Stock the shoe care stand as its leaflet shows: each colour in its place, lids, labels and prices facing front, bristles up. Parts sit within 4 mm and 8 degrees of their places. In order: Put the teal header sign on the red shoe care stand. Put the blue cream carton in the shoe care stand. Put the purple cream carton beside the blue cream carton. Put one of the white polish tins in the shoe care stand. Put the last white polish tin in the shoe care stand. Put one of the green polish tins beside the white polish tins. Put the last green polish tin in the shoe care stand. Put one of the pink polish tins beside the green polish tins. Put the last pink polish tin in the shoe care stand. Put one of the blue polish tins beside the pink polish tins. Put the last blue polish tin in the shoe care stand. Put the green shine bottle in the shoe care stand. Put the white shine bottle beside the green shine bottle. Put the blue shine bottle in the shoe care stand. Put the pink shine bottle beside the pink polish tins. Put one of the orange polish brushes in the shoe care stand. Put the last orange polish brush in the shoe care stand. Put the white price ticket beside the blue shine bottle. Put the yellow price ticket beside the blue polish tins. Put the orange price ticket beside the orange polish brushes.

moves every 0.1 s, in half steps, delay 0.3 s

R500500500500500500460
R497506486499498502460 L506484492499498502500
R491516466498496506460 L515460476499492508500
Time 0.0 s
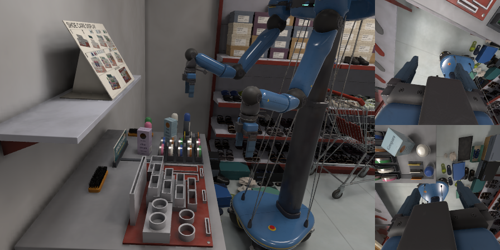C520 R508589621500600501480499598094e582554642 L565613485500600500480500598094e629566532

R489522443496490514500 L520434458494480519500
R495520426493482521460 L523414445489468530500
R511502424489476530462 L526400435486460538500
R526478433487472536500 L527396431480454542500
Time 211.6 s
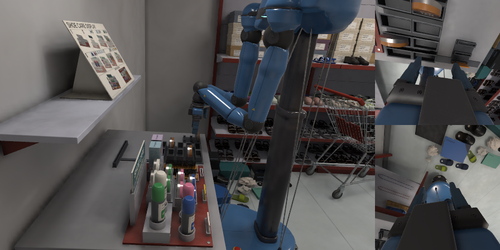C520 R534647681500600500579500562059e584591618 L519625570495600503500497600079e578590515

L514538564
L506526540500500498500
hold
L500502502
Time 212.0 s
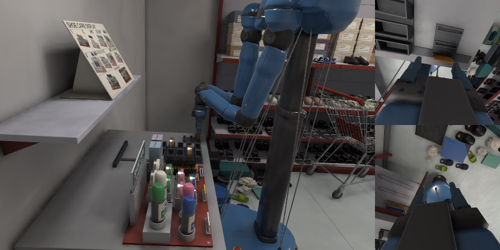C520 R535647681500600500579500562059e584591618 L524633587500600500500500600079e573588524

hold
hold
L500520500
L500538500
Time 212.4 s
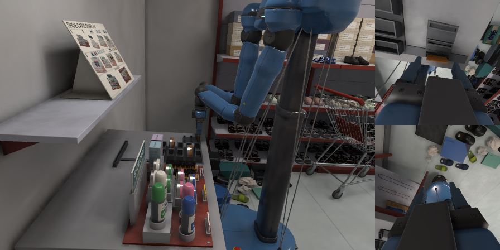C520 R535647681500600500579500562059e584591618 L524636590500600500500500600079e572587527

L500540500
L500530500500500502478
L500516500
L500504500500500500500
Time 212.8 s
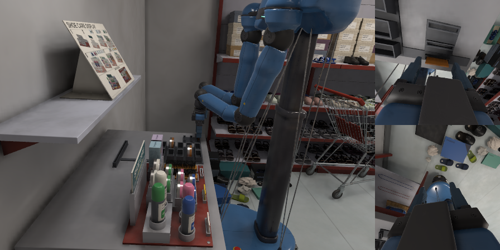C520 R535647681500600500579500562059e584591618 L524642590500600500500500600079e572587527

L500500500
hold
hold
hold
hold
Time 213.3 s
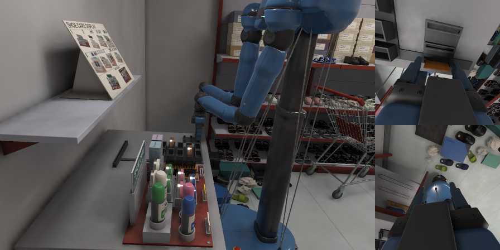C520 R535647681500600500579500562059e584591618 L524644590500600500500500600079e572587527

hold
hold
L500496500500500500496
L500482500
L500464498
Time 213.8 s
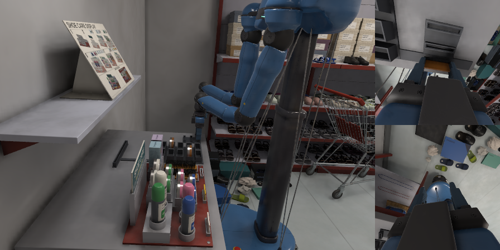C520 R535647681500600500579500562059e584591618 L524644590500600500500500600060e572587527

L499450485
L496444469502500500500
L492446439504500503500
L490454410503500505500
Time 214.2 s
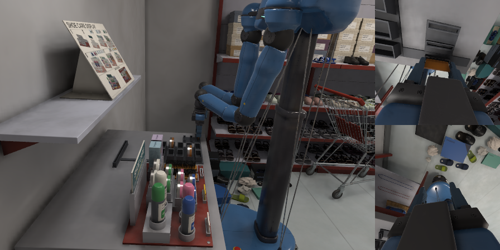C520 R534647681500600500579500562059e584591618 L524639590500600500500500600060e572587527

L491468392503500505500
L494478387501500504500
L499486384499500504500
L503490382499500504500
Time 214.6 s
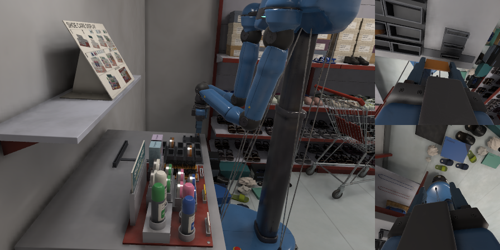C520 R534647681500600500579500562059e584591618 L522627571497600504500496600060e579590515

L507492383499500504500
L511494384497500504500
L514496380495500503500
L514498380
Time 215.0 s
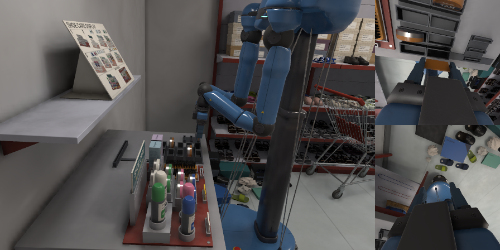C520 R534647681500600500579500562059e584591618 L523624546494600505500495600060e591591504

L511504382494498499500
L508510381493498495500
L501522386493500493500
R500500500 L493536394495500493500
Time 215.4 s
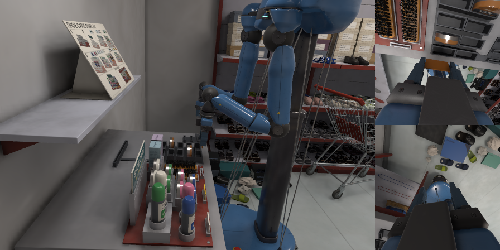C520 R535646681500600500579500562059e584591618 L526624523493600503500497600060e602590501

L488550420497500493500
L490558447497500495500
L495550473498500498500
L498536491
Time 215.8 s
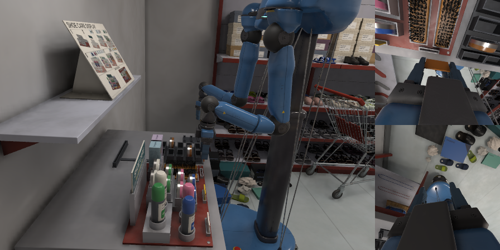C520 R535647681500600500579500562059e585591618 L525631498499600501500499600060e603590508

L500520500
hold
hold
hold
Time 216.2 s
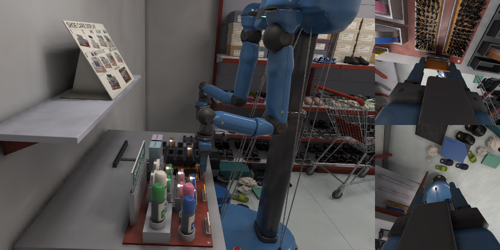C520 R535647681500600500579500562059e585591618 L524639494500600500500500600060e603590508

L498502500
L498506500
L500510500
L500514500
L500516500
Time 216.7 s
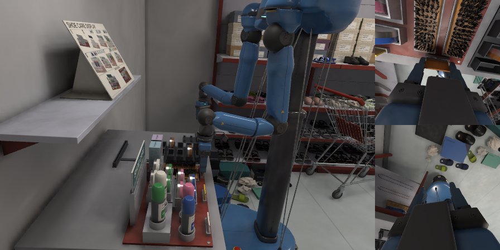C520 R535647681500600500579500562059e585591618 L524640494500600500499500600060e602590508

L500514500
L500508500
hold
hold
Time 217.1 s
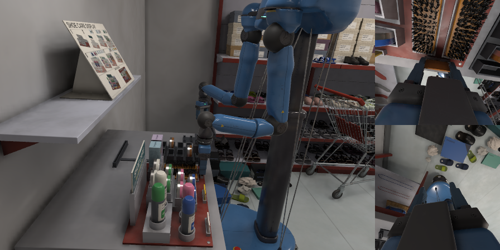C520 R535647681500600500579500562059e585591618 L524644494500600500499500600060e603590508

L500500500500500500513
hold
hold
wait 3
L500486500
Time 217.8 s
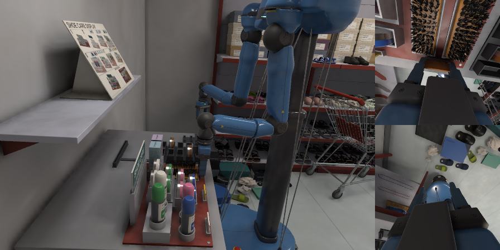C520 R535647681500600500579500562059e585591618 L524644494500600500499500600063e603590508

L500462500
L495442505500500502500
L485436515498500508500
L465440534497500514522
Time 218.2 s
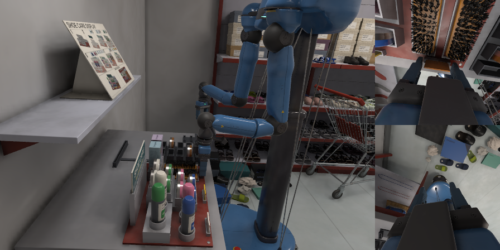C520 R535647681500600500579500562059e585591618 L524643494500600500499500600073e603590508

L444448554496500518500
L431456551496500518500
L422462531499500516500
L425464499499500516500
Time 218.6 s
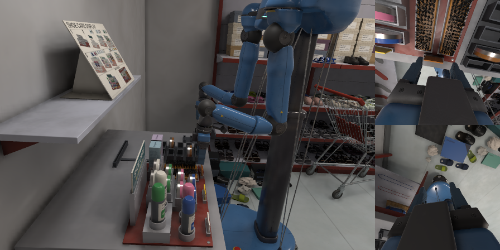C520 R535647681500600500579500562059e585591618 L520629498494600499499501600073e601590507

L435462467497500514500
L461464449498500512500
L493470444498500510500
L530482451498500508500
